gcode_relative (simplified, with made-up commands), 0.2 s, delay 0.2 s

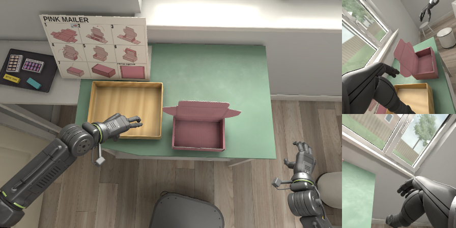R 482 -238 974, 45 7 -89, 87 -24 43, 55, tips 13 6 104, 17 73 105, 4 74 106, -11 74 102, -23 74 92. L 402 336 1039, 10 -9 -99, -75 64 -14, 81, tips 13 10 103, 20 -89 104, 5 -89 105, -8 -33 56, -18 -33 50. Base. Camera 272 146 1829, 27 7 -96, 25 -97 0

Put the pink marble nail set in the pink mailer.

T1 G91 G1 X0.0 Y0.0 Z0.0 A0.0 B0.0 C0.0 S54.3
M100 (base) -10.2 59.9 -4.6
